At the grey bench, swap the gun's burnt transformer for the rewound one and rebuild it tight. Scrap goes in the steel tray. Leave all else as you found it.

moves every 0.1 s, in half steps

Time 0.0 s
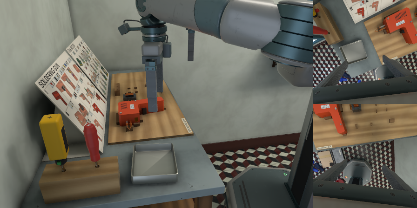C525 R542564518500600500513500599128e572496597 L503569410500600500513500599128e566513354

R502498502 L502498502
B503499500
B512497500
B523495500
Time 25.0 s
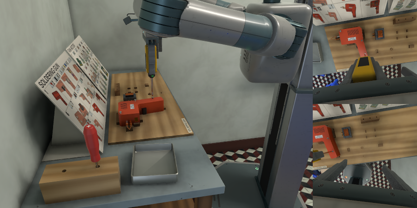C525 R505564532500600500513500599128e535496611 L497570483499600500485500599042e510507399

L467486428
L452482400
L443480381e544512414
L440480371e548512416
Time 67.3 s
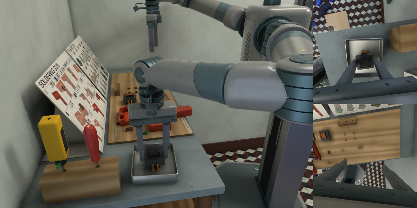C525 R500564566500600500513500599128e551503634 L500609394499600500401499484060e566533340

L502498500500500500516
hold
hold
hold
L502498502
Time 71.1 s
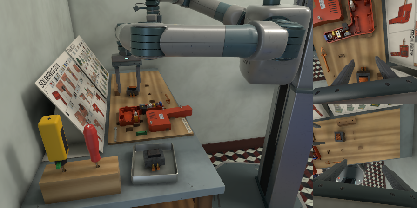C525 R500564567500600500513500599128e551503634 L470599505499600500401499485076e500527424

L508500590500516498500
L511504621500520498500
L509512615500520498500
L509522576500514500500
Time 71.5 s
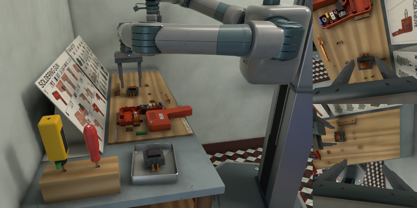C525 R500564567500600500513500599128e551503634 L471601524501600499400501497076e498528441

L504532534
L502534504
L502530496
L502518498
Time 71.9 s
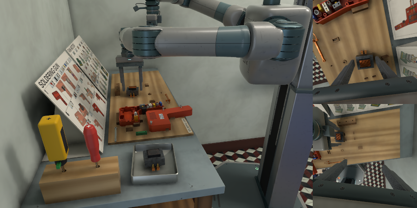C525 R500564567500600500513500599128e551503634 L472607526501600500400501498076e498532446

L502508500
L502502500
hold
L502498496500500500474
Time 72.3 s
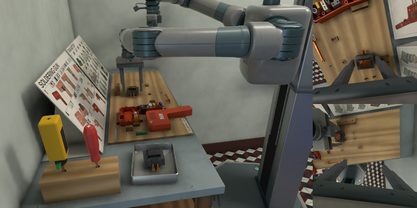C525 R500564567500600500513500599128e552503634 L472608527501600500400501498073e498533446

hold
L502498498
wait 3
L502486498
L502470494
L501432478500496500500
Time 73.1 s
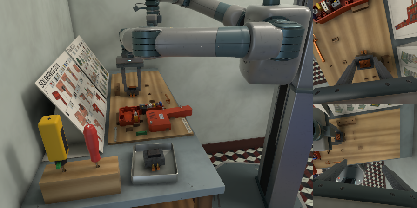C525 R500564567500600500513500599128e552503634 L472607526501600499400501498060e498532446

L500404454500494502500e502442458
L502406410500492500500e504446416
L502432372500490500500e507464384
L501464346500490498500e514486361
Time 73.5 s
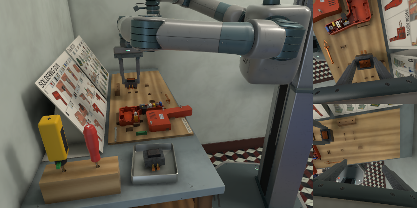C525 R500564567500600500513500599128e551503634 L472592513500600499400500494060e499523433

L499484336500492498500e523496355
L501494334500492498500e533500353
L501502338500492500500e538504364
L502520358498492500500
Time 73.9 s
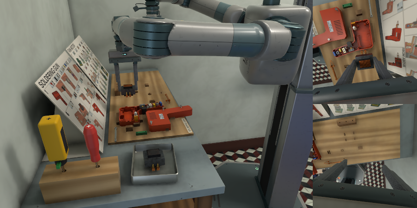C525 R500564567500600500513500599128e552503634 L471591485500600500401500489060e504522406

L503536384498492498500
L503542428
L502536466
L502520490
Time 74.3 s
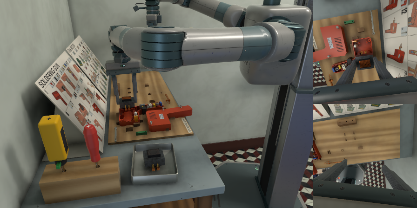C525 R500564567500600500513500599128e552503634 L472599469501600500401501485060e509527394

hold
hold
hold
L502496500
hold
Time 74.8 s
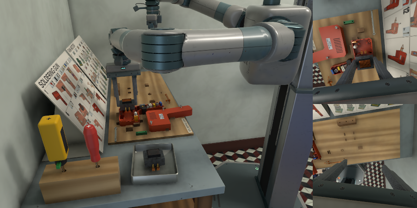C525 R500564567500600500513500599128e552503634 L472600469501600499401501485060e509527393

hold
L502494502
L504494502
hold
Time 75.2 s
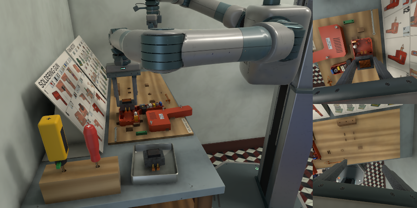C525 R500564567500600500513500599128e552503634 L472600469501600499401501485060e509527394

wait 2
L502496500
L500500500502500502500
L500504500
L500506500
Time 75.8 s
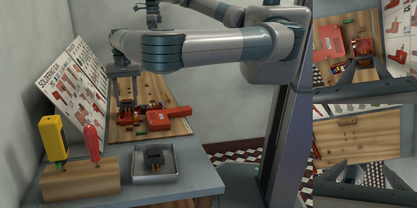C525 R500564567500600500513500599128e552503634 L472601470501600500401501485060e509528393

L500508500500498502500
L502508500
L502510500
L504508500
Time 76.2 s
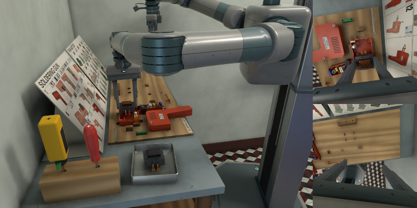C525 R500564567500600500513500599128e552503634 L471603470500600500401500484060e509529393

L502508500
L502508500
L502508500
L502508500
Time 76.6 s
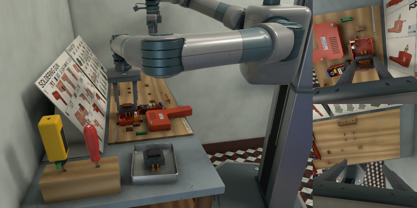C525 R500564567500600500513500599128e552503634 L471606470500600500401500484060e509531393

L502506500
L502504500
hold
hold
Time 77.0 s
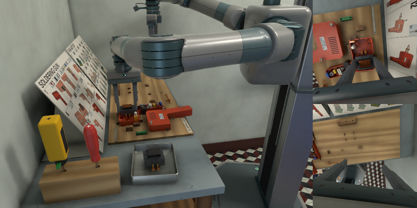C525 R500564567500600500513500599128e552503634 L471607470500600500401500484060e509531394

hold
L502496500500500500500
hold
hold
hold
L502494500
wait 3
L502498500500500500516
hold
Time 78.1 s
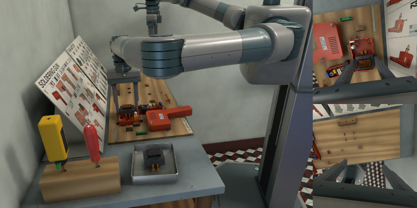C525 R500564567500600500513500599128e552503634 L471607470501600500401501484076e509531394

hold
hold
L502496498
L502486500
L502470492500500502500
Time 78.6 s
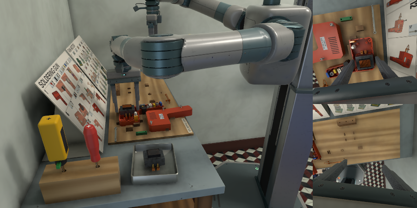C525 R500564567500600500513500599128e552503634 L471606470501600500401501484076e509531394

L498456466
L491452430
L485464391
L482480365502500500460
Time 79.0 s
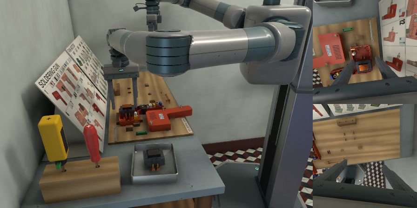C525 R500564567500600500513500599128e551503634 L470599459500600500401500485076e513528386

L479496353500500500460
L479508355500500500462e558508421
L483530379e547510440
L488542409e534520457
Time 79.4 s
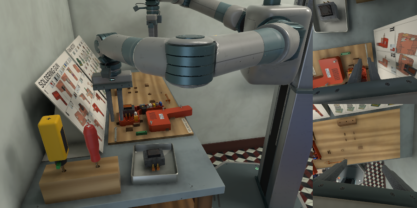C525 R500564567500600500513500599128e552503634 L466600434500600501401500485020e524529371

Re498498498 L494534450e517518481
L499516478
hold
hold
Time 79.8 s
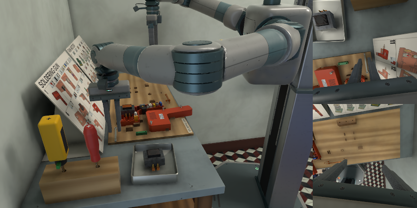C525 R500564567500600500513500599128e552502634 L465605428500600500401500485020e526531368

hold
hold
hold
L500516502500502502500
L500532502
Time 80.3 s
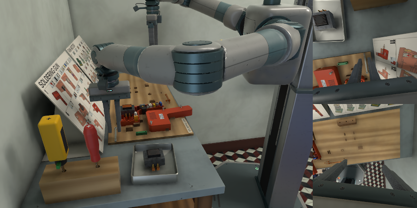C525 R500564567500600500513500599128e552502634 L465606428499600500401499485020e526531368

L500540500500502500500
L502532500
L502520500
L502512502
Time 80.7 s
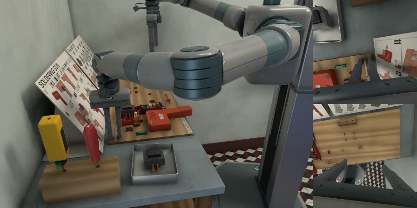C525 R500564567500600500513500599128e552502634 L465612428500600500401500486020e526534368

hold
hold
L502498500
L502498500500500500480
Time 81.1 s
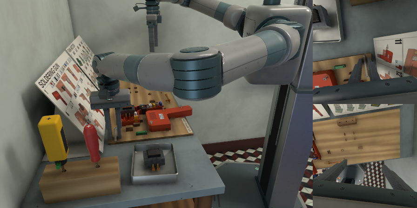C525 R500564567500600500513500599128e552502634 L465613428500600500401500486020e526535368

hold
hold
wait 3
L502486500
L504470502
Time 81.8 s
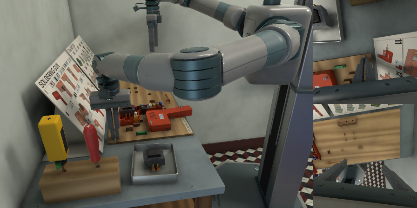C525 R500564567500600500513500599128e552502634 L465612428500600500401500486005e526535368

L506438508
L513414523
L526418549
L541444576e477472529
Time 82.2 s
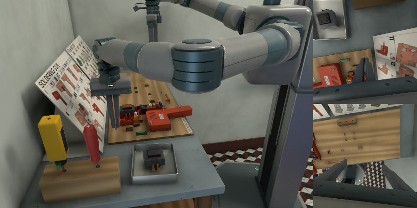C525 R500564567500600500513500599128e552502634 L467600431499600500401499486005e525530369

L544482586e470486537
L539512576e475500531
L526528549
L513530523
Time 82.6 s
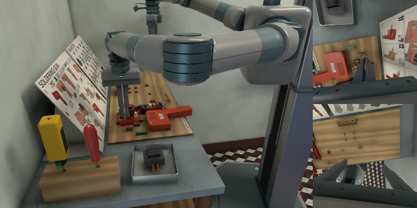C525 R500564567500600500513500599128e552502634 L473600445500600500401500486005e521528374

L506520506
hold
hold
hold
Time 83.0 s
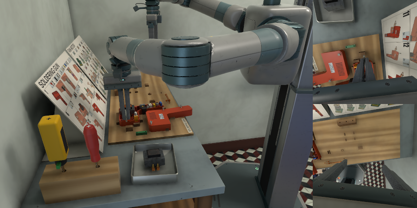C525 R500564567500600500513500599128e552502634 L473603445500600500401500486005e521530374

L502504500
L502508498500498502500
L502510498
L502510498
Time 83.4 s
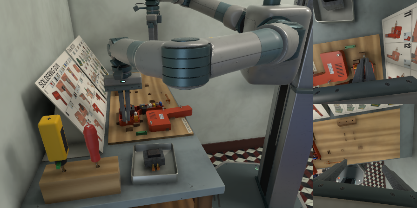C525 R500564567500600500513500599128e552502634 L473605445499600500401499485005e521531374

L502510500
L502510500
L502508502
L504506500
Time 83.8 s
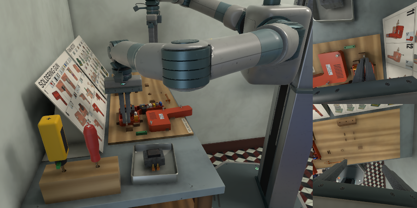C525 R500564567500600500513500599128e552502634 L473607445499600500401499485005e521532374

hold
hold
L502500500
L500500500
hold
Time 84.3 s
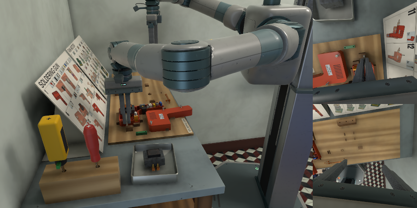C525 R500564567500600500513500599128e552502634 L473607445499600500401499485005e521532374

hold
L502500500
hold
L502502500
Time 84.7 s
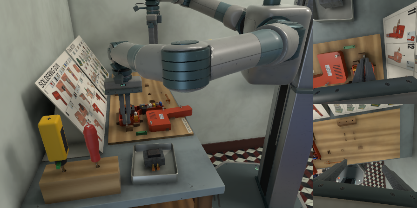C525 R500564567500600500513500599128e552502634 L473608445499600500401499485005e521532374

L502504500
hold
L502502500
hold
hold
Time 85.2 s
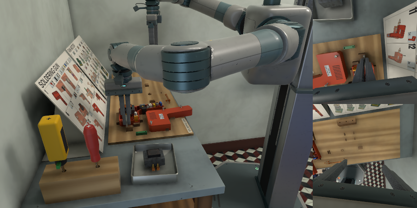C525 R500564567500600500513500599128e552502634 L473608445499600500401499485005e521533374

L502500500500500500515
hold
hold
hold
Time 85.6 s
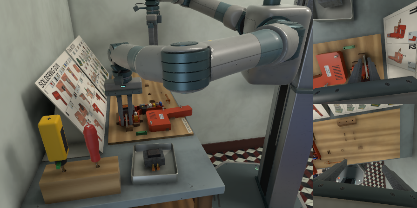C525 R500564567500600500513500599128e552502634 L473609445499600500401499485020e521533374

L502488500
L502474500
L511452513
L528430535
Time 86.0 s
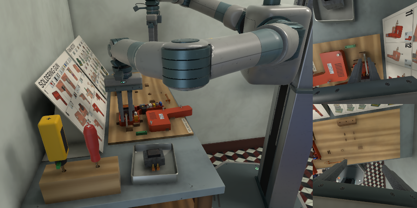C525 R500564567500600500513500599128e552502634 L474603446499600500401499485020e521531374

L551430566500500500516
L574448595e468468549
L589474618e457476566
L596488626e450484582
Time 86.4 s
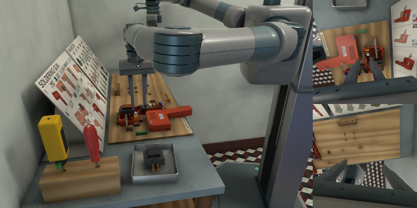C525 R500564567500600500513500599128e552502634 L487595463498600500401498485036e516525381

L598496629e448488594
L600498629500500498500
L600502629
L600508629
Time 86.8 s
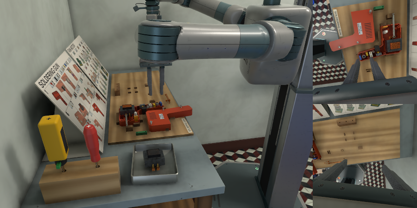C525 R500564567500600500513500599128e552502634 L504595487499600500401499485036e507523399

L587526614
L568552587
L544556554
L523538525
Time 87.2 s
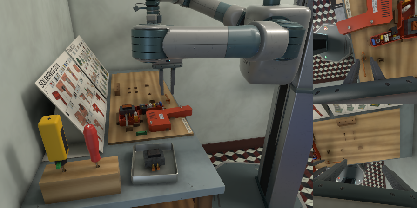C525 R500564567500600500513500599128e552502634 L515603502499600499401499485036e501528418

hold
hold
hold
hold
hold
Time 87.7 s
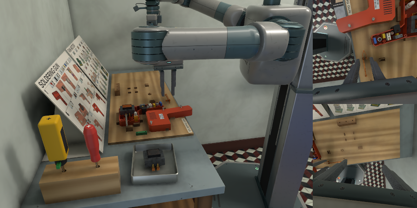C525 R500564567500600500513500599128e552502634 L515604502499600500401499485036e500529419

hold
L502498496
hold
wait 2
L500516500500502500500
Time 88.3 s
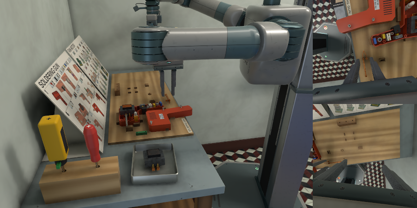C525 R500564567500600500513500599128e552502634 L515604502499600500401499485036e500529419

L500532500500502498500e500518504
L502540498
L502532498
L502520500
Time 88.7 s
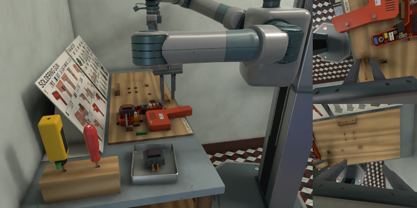C525 R500564567500600500513500599128e552504634 L515610502500600500401500486036e500532419

L502512498
L502506498
hold
hold
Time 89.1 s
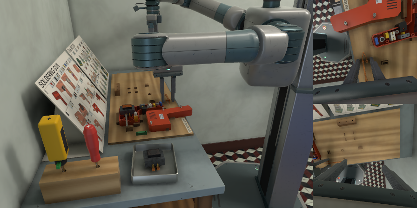C525 R500564567500600500513500599128e552503634 L515612502500600500401500486036e500534419

L502498500500500500475
hold
hold
hold
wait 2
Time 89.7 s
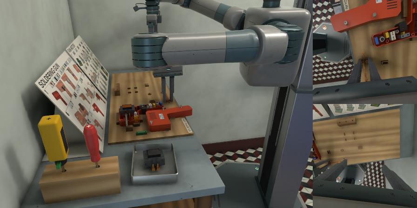C525 R500564567500600500513500599128e552503634 L515612502500600500401500486022e500534419

L502488498
L500470496
L491436482
L478410461
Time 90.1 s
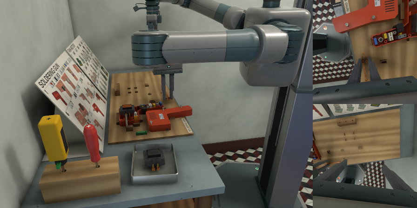C525 R500564567500600500513500599128e552503634 L515607501500600500401500486022e501531418

L453414426
L433438395
L420468372e546492378
L412486364e552500378
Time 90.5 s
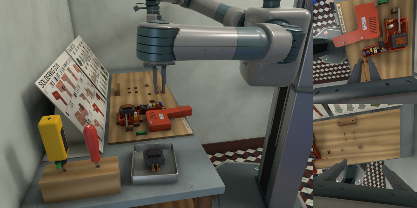C525 R500564567500600500513500599128e552503634 L504595485501600500401501486022e507525400

L412496362e555508384
L412498364e555512398
L414500364e554510410
L414502366
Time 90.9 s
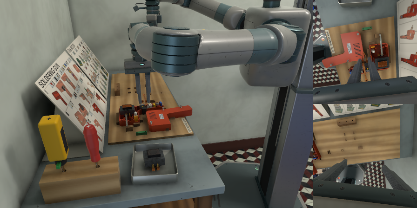C525 R500564567500600500513500599128e552503634 L488595461501600501401501486022e517526380

L421512378
L435524397
L459530434
L481530469498502502500
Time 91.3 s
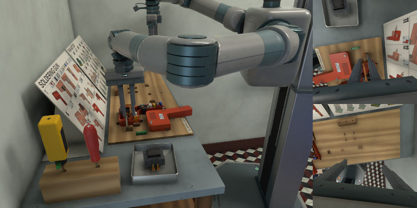C525 R500564567500600500513500599128e552503634 L476599442501600501401501486022e524529371

L496520494
hold
hold
hold
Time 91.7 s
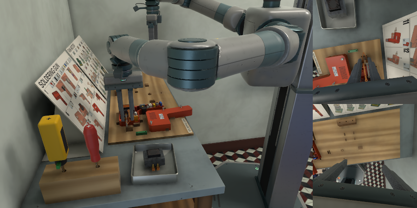C525 R500564567500600500513500599128e552503634 L475602441501600500401501486022e524530371

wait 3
L504496502
hold
hold
L502498502
hold
hold
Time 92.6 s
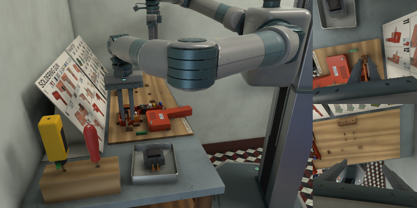C525 R500564567500600500513500599128e552503634 L475601441501600500401501486022e523530371

hold
L504504498500498500500
L504510498
L504514498
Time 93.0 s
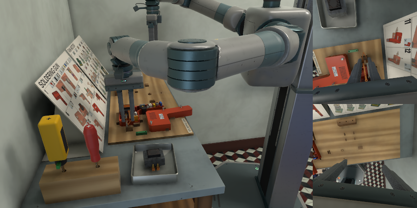C525 R500564567500600500513500599128e552503634 L476603441501600500401501486022e524531371

L504514500
L504514500
L504512500
L504508500
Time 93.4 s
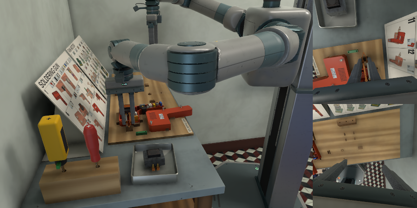C525 R500564567500600500513500599128e552503634 L476606441501600500401501486022e524532371

L504506500
hold
hold
L500498500
L498500500
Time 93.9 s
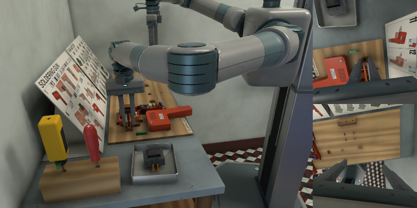C525 R500564567500600500513500599128e552503634 L476606441501600500401501486022e524533371

L498500500
hold
L502500500
hold
